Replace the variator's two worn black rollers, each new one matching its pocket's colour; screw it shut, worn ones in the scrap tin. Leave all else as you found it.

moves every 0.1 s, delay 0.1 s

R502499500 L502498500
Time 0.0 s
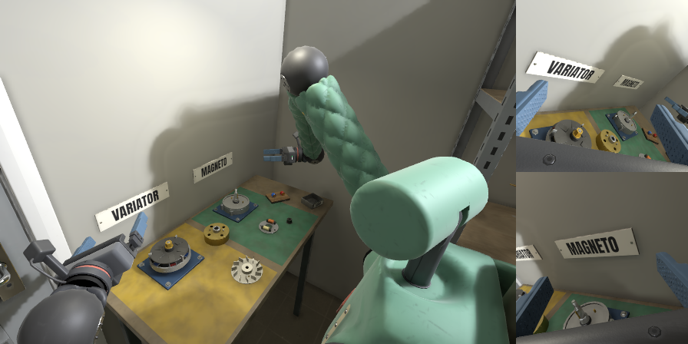C527 R510604497400507502503514599110e531512413 L428589353481507598589459521110e424688231

R502498500 L502497500
R501495500e497499502 L501495500e501499501
R501491500e497495502 L501491500e502495501
R502488500e497491503 L502487500e502491501
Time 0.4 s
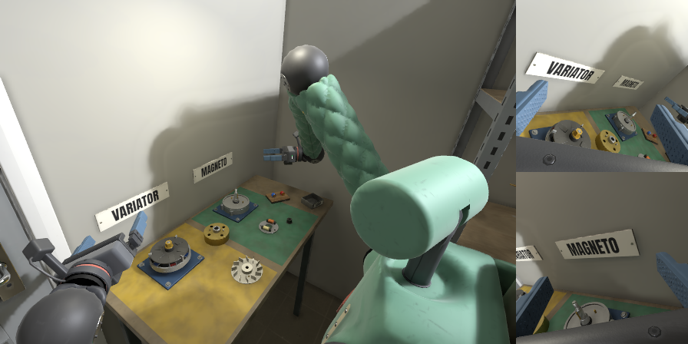C527 R510603497400507502503514599110e531511412 L427588353481507598589459521110e423687231

R502485500e496488503 L502484500e501488501
R502481501e496485502 L502480500e501484501
R501478501e497483501 L502477500e500481501
R501474500e498480499 L502473500e498477501
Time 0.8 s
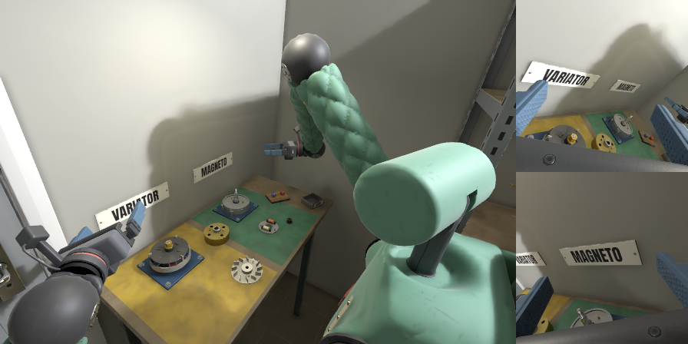C527 R510596497400507502503514599110e531505412 L428581353481507598589459521110e423681231

R502472500e498479498 L501472500e498476502
R502475500e497481500 L501475500e500479501
R502478500e496482501 L502477501e501481501
R501479500e496482502 L502478501e501482501
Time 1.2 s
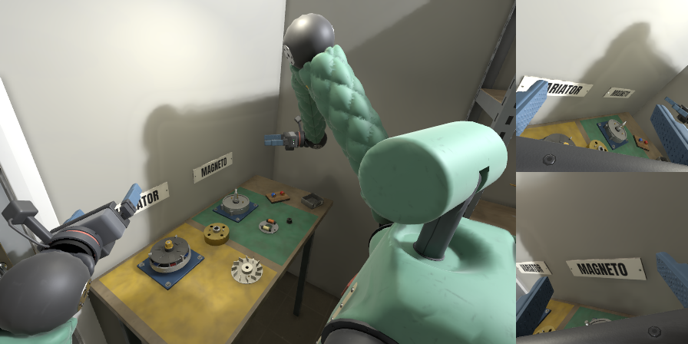C527 R510586497400507502503514599110e531496411 L428570352481507598589459521110e422671231

R502478500e497481502 L502477500e501481501
R502477500e497481502 L502477500e501481501
R502478500e496481503 L502477500e502482501
R502478500e496481503 L502478500e502482501
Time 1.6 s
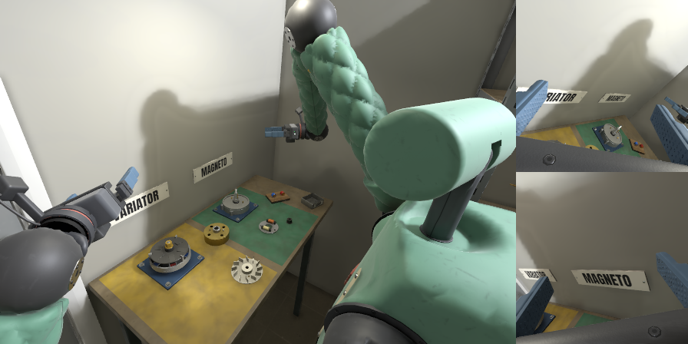C527 R510576497400507502503514599110e531487411 L428561353481507598589459521110e422661231

R502477500e497481502 L502476500e501480501
R502476501e497481501 L502476500e501480501
R502478500e496482502 L502478500e502482501
R501478500e496482502 L501477500e501482501
